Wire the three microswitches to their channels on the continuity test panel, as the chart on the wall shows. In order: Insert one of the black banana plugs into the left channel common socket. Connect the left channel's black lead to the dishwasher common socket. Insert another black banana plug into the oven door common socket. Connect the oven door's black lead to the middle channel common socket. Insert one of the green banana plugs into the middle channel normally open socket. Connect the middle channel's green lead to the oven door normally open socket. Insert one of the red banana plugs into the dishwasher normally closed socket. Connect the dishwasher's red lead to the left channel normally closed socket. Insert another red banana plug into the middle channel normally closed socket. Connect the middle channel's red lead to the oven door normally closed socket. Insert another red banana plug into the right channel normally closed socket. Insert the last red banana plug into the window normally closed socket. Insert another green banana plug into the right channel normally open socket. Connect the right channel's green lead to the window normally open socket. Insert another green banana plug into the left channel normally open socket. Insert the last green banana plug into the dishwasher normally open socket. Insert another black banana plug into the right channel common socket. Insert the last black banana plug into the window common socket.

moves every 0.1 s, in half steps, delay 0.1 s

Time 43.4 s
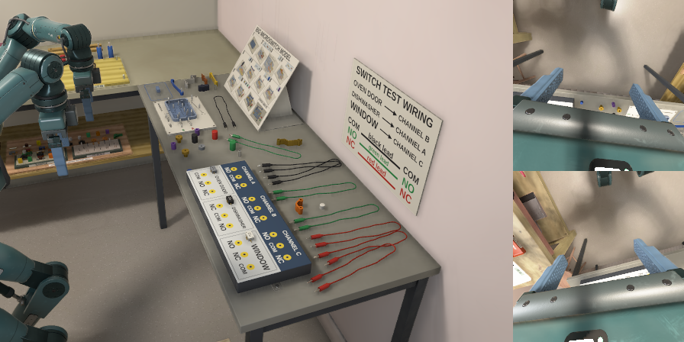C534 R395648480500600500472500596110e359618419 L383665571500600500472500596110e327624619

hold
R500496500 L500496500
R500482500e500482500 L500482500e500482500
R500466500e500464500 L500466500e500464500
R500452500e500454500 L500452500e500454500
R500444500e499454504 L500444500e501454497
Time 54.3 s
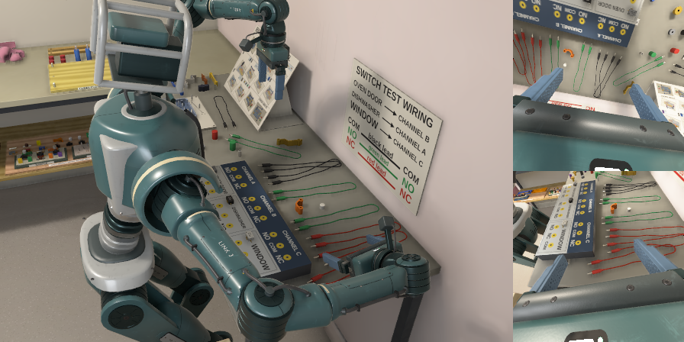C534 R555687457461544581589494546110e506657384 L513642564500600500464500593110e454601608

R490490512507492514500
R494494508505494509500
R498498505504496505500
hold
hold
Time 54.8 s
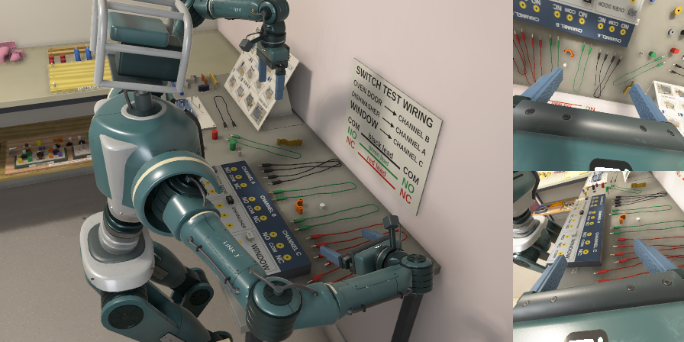C534 R553685459452536580586500551110e510659387 L513642564500600500464500593110e454601608

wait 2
L501502496496498501500
L500504487492496501500
L500506477486492503500
L499508467478488504500
L498508458472484506500
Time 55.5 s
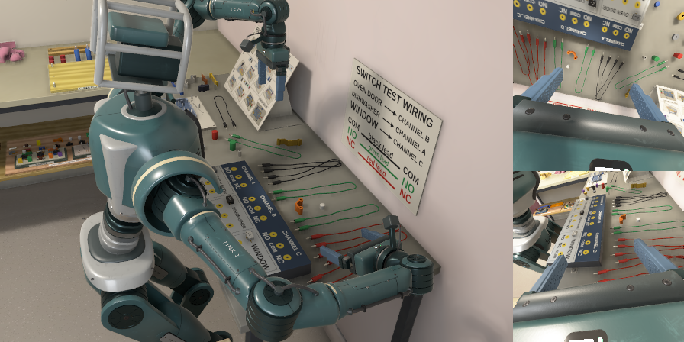C534 R553685459452536580586500551110e510659387 L513642562500600495461505592110e454602608

L497508450465480508500
R500498500 L496504440460474512500
L495496434455470518500e504520511
L496486429451466524500
L499476426444460528500
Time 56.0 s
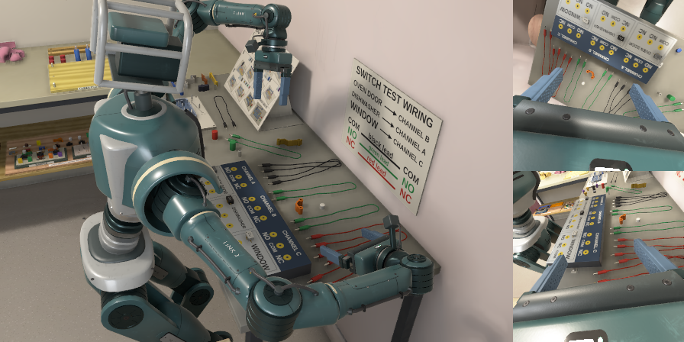C534 R553685459452536580586500551110e510659387 L512644548495593463443527577110e456606611

R500500500 L503464425441456536500
L507452430438452546500
L514438438435450555500
L523426451431448563500
L535418468429448574500
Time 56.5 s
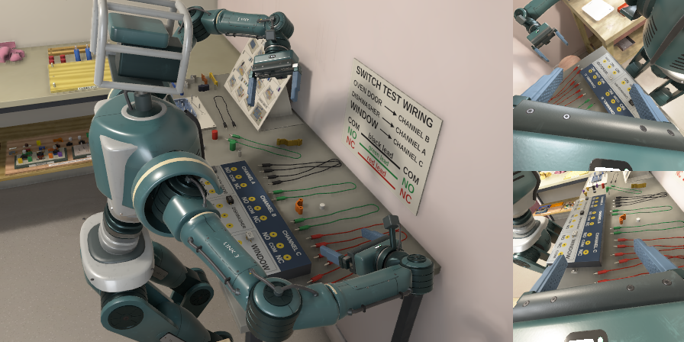C534 R553685459452536580586500551110e510659387 L514631528493552415406526523110e457617617

L551414488427450586500
L565416511424452595500
L580424533422454602500
L590440557418460610500
L600464577415464618500
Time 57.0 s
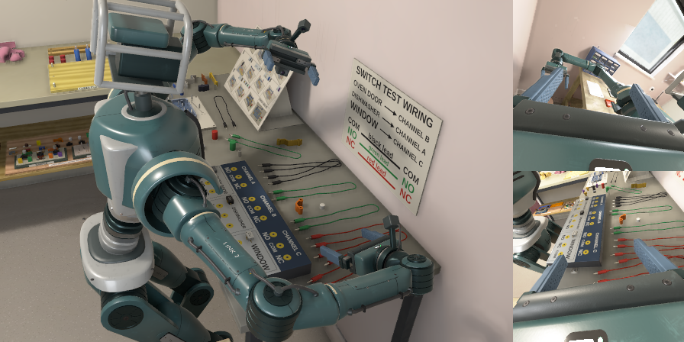C534 R553685459452536580586500551110e510659387 L530611530519491402416447489110e457630623

L606494596412470623500
L606524607409474626500
L599558611405478627500
L586592611401482629500
L569622605399484627500
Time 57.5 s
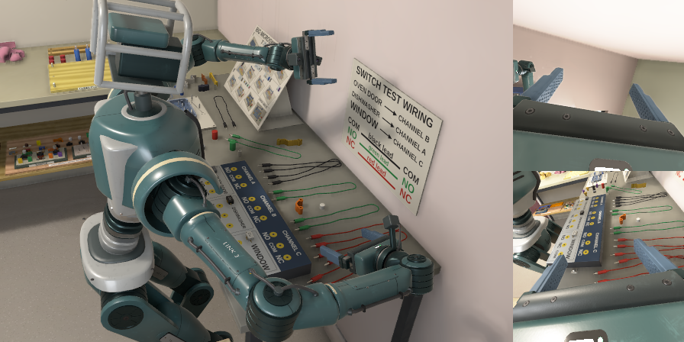C534 R553685459452536580586500551110e510659387 L556616555569471434507411546110e452642628

L548644593398484625500
L526664584398480625500
L502674584398476625500e468548511
L480676588401470622500e464542511
L458664589408466616500e463530509
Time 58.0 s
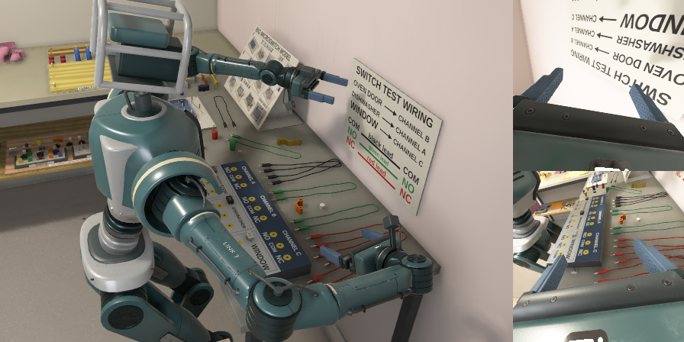C534 R553685459452536580586500551110e510659387 L564656579589516458539520590110e444653631

L439648585416464609500e457526509
L423622576423464600500e456520507
L410600564427466594500e458514507
L404578547432470588500e462510505
L400558536434474583500e467514503
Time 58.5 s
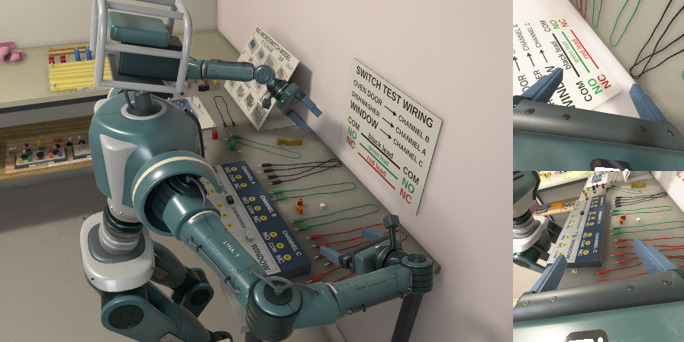C534 R553685459452536580586500551110e510659387 L545689599566560454462579548110e433658633

L401534525438476575500
L403518520442480570500
L409502513446484562500
L417492512450488556500
L422484513454492550500e477504500
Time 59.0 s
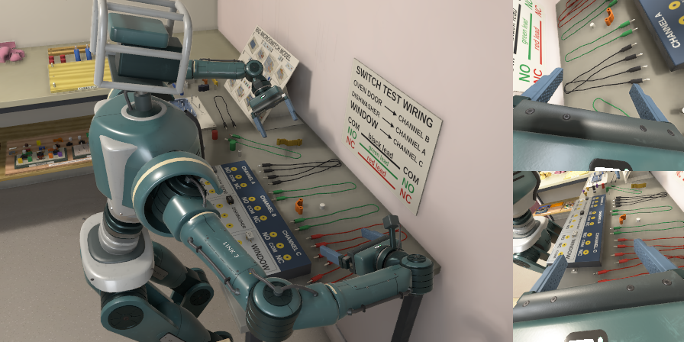C534 R553685459452536580586500551110e510659387 L522695604539562432416555502110e426659633

L429478510459494545500e478508499
L438474510464496536500
L446472511469498532500
L455474510473500526500
L462478507478500521500
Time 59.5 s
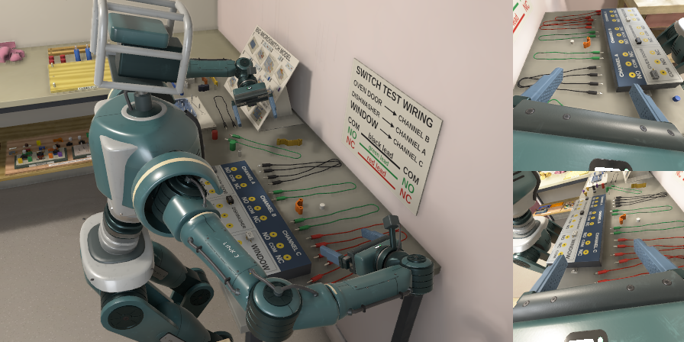C534 R553685459452536580586500551110e510659387 L504690607523546414403517483110e420659633

L469482507483500517500
L477486506488500513500
L487492505492500507500
L494496502
L498498501
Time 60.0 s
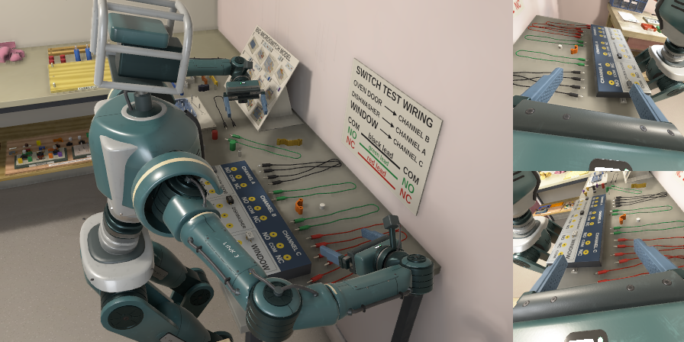C534 R553685459452536580586500551110e510659387 L497685609518536408402500481110e417659633

hold
hold
hold
L519508487507516502460
L538516476515532501460
L551524465532550499460
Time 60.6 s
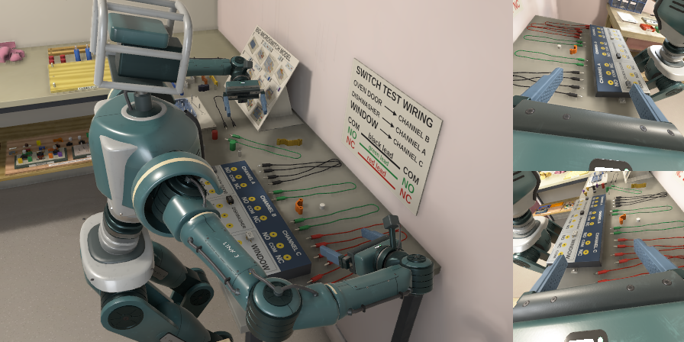C534 R553685459452536580586500551110e510659387 L499686607511539408401500488106e425661633

L551530465548562498460
L547532466561566491460
L545532471565566481460
L540536475558568473460e578472474
L542540474548574472462e577462471
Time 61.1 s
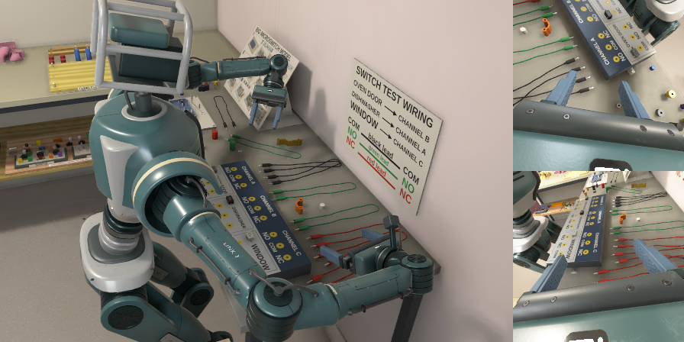C534 R553685459452536580586500551110e510659387 L511693599473576441410501543061e454658627

L544548474524580483500e585456459
L546554473503586497500e604462440
L545564478493582511500e613480417
Re500500500 L541570479491574516500e607500402
L534564482495550510500e576512420
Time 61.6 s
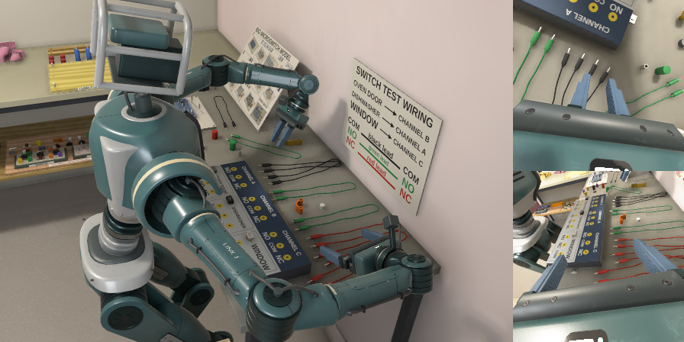C534 R553685459452536580586500551110e510660387 L522706593452584476455499589027e474651615

L522554486498526501500
L511532494
L503516497
L502502499
L499500498500500500500
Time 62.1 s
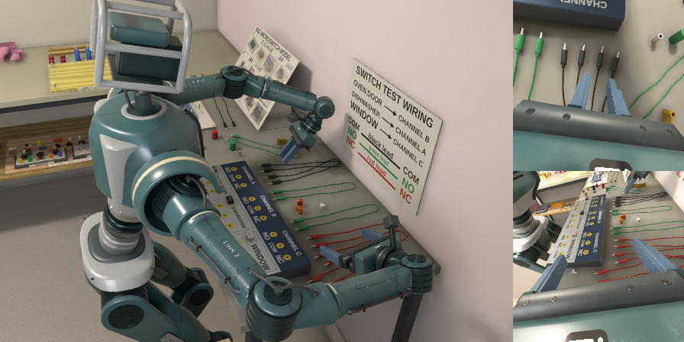C534 R553685459452536580586500551110e510659387 L527716591444582487477500597027e485654603

L498500501
L491510499
L482522496500498500500
L475532494
L475534494
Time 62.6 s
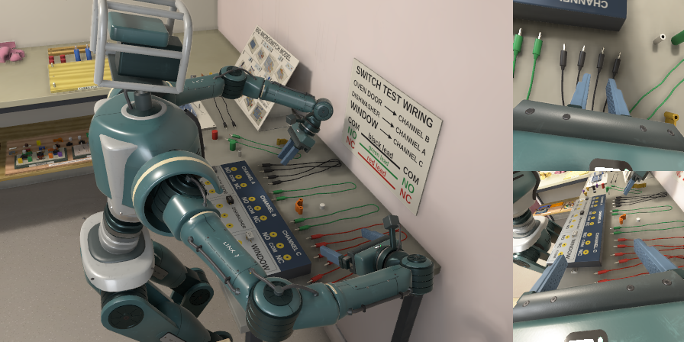C534 R553685459452536580586500551110e510659387 L525719590444582487477500597027e484655605

L480530497
L487524498
L494518500
L500514500
L502508499
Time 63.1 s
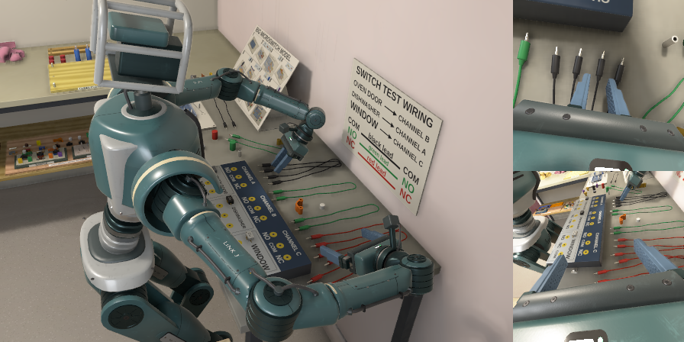C534 R553685459452536580586500551110e510659387 L521726589444582487477500597027e481659607

hold
hold
L500502500500500500473
hold
hold
hold
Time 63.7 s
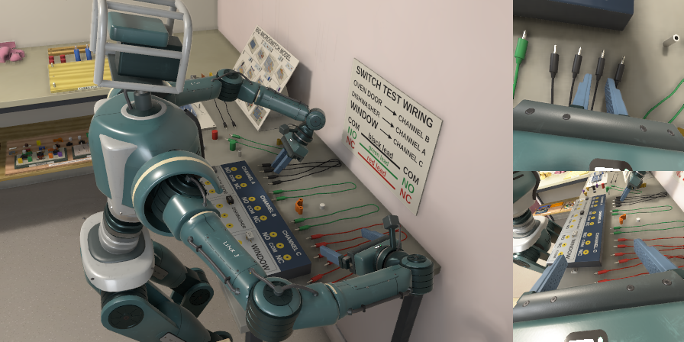C534 R553685459452536580586500551110e510659387 L521726590444582487476499597015e481659607

hold
hold
hold
hold
L501488496
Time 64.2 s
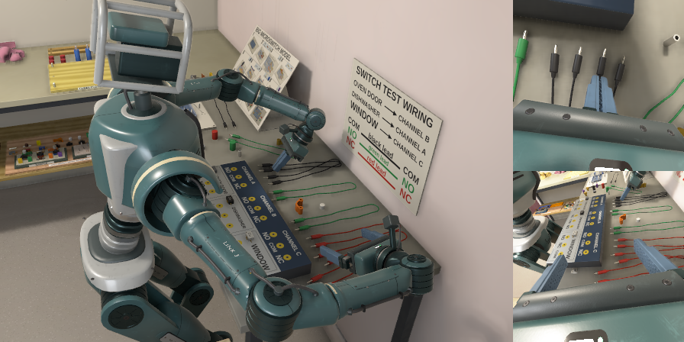C534 R553685459452536580586500551110e510659387 L521726589444582487476499597002e481659607

L502476493
L508470480500496500500
L511474466500494500500e513482489
L515484454500492500500
L516494450500492500500
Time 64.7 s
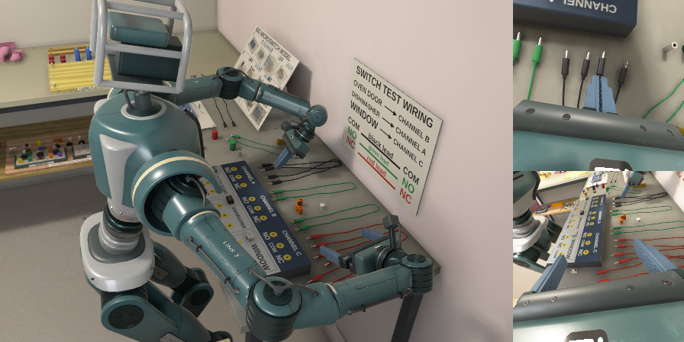C534 R553685459452536580586500551110e510659387 L522721585444582486474500597002e482656606

L515508459498492501500
L510514473
L504510488
hold
hold
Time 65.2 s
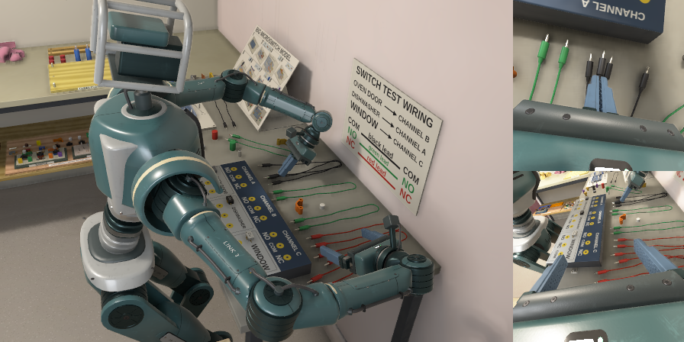C534 R553685459452536580586500551110e510659387 L525722577445582482470500595002e485658602

hold
L500510500
L503518501
L502520499
L501514502
L497508503
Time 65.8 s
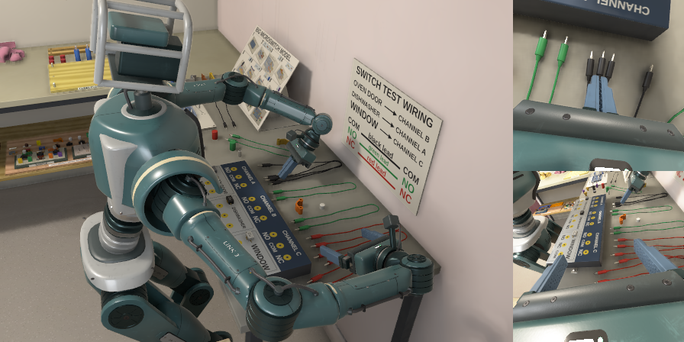C534 R553685459452536580586500551110e510659387 L525725577445582482470500595002e485659602

L497504510
L494502519500504500500
L489500529500508500500
L488500532502510499500
L489500529502508499500
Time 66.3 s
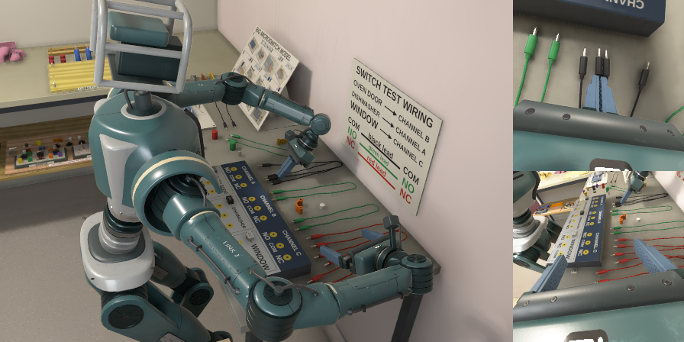C534 R553685459452536580586500551110e510659387 L524726581444582484473500596002e484659604

hold
L499500498500498500500
L505500483500494500500
L509500478500492500500
L507500483
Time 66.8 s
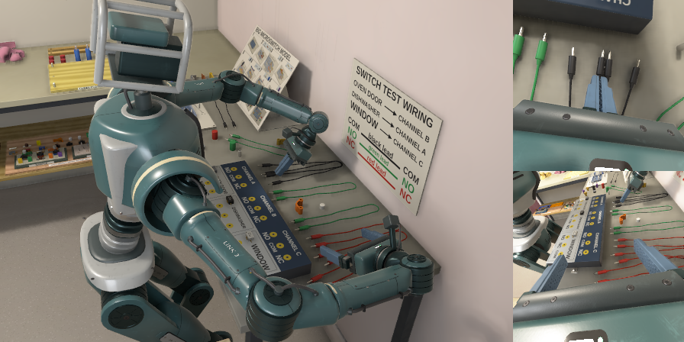C534 R553685459452536580586500551110e510659387 L523726582445582485473499596002e484660604

hold
hold
hold
hold
hold
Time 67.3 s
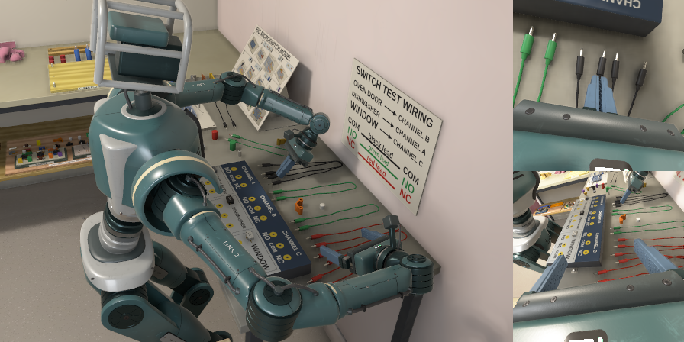C534 R553685459452536580586500551110e510659387 L524726580445582484471500596002e484660604

L500500500500500500514
hold
hold
hold
L500496500
L500488500
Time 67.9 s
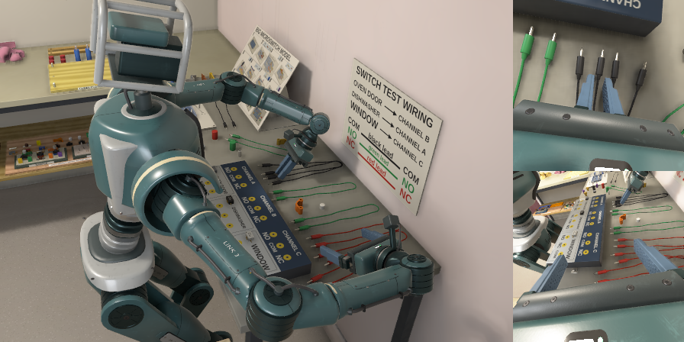C534 R553685459452536580586500551110e510659387 L524726580445582484471500596016e484660604

L505478502
L515466505
L526460508
L533462509
L526474508
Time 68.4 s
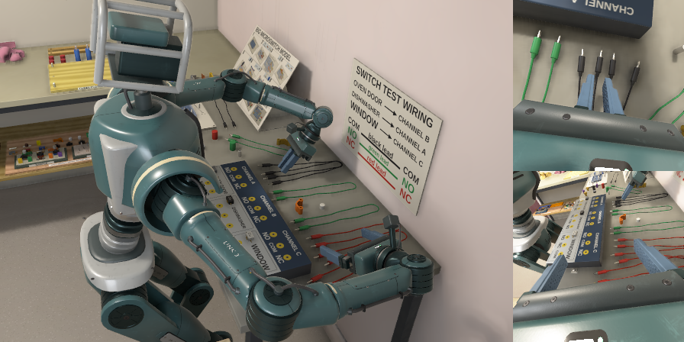C534 R553685459452536580586500551110e510659387 L527720581445582484471500596016e485657602

L514488504
hold
L500500500
hold
L491500505499498503511e494496508
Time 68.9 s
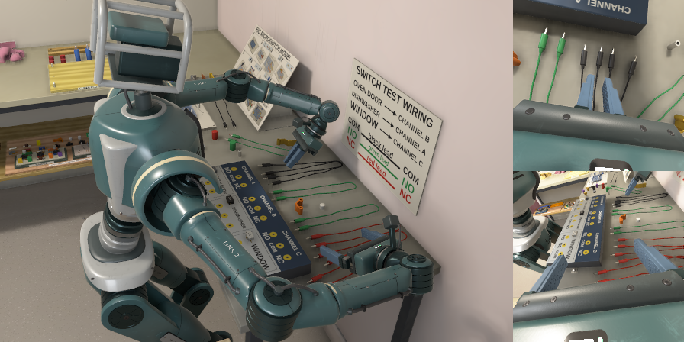C534 R553685459452536580586500551110e510659387 L530716582445582484471500596016e488656599

L475500513496496508500e488498519
L462500520496494512500e482500526
L462498520496494512500
L471500515499496509500
L486502507499498504500
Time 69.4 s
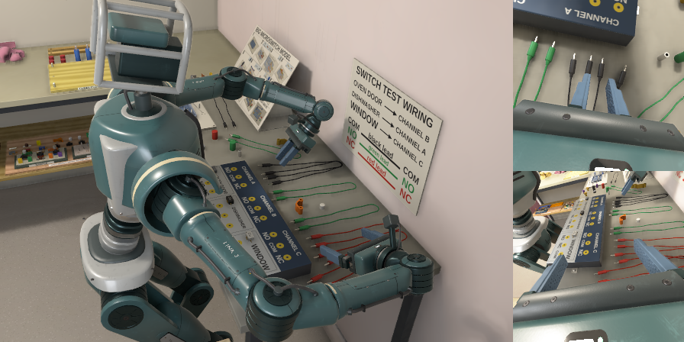C534 R553685459452536580586500551110e510659387 L523716586440577479468500595027e484656604

hold
hold
hold
L494510502500500500497
L487520507500498500500
L485528512500496500500
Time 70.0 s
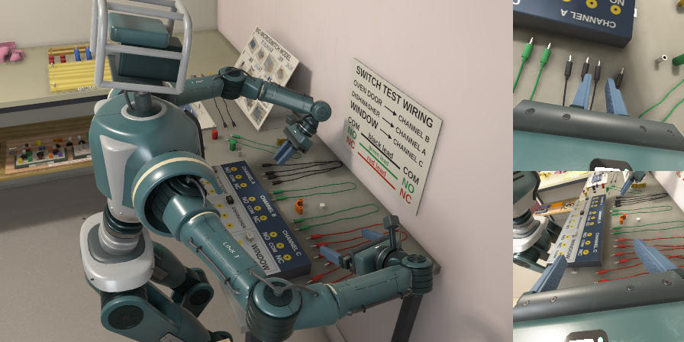C534 R553685459452536580586500551110e510659387 L521718587439576479467500594024e482657606

L487532511
L491532505
L496528501
L500516500
L501506497
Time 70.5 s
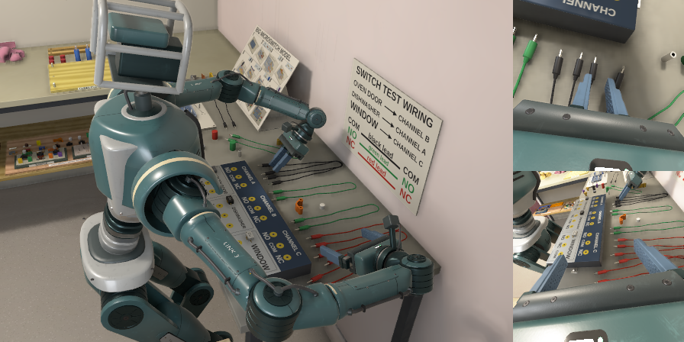C534 R553685459452536580586500551110e510659387 L519725588439576478466500594024e481660607

L505502485
L508502476
L503500478
L493500487
L483500495
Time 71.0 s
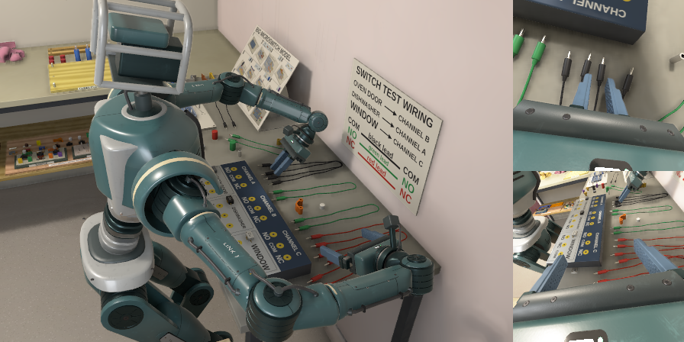C534 R553685459452536580586500551110e510659387 L520725584439576478466499594024e482661605

L478502497
L483506500
L492510503
hold
hold
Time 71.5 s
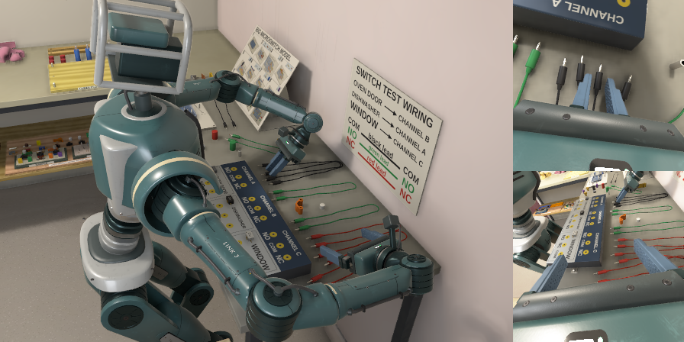C534 R553685459452536580586500551110e510659387 L516726584439576478466500594024e480661608

hold
hold
L499504503500500500477
hold
hold
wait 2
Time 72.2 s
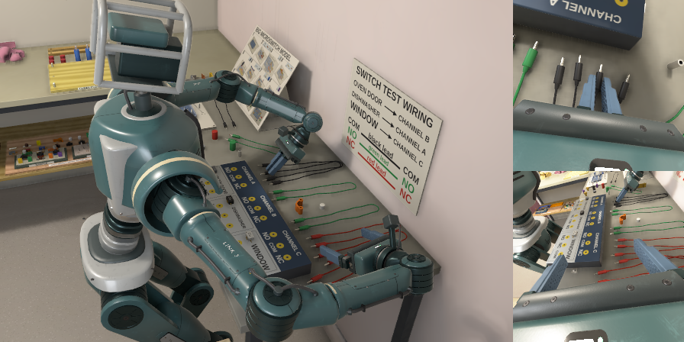C534 R553685459452536580586500551110e510659387 L516726585439576478465499594011e479661609

L501502497
hold
hold
L499474498e496480508
L494444496495502498500e488466519
Re500496500 L488418496472510487500e464462541
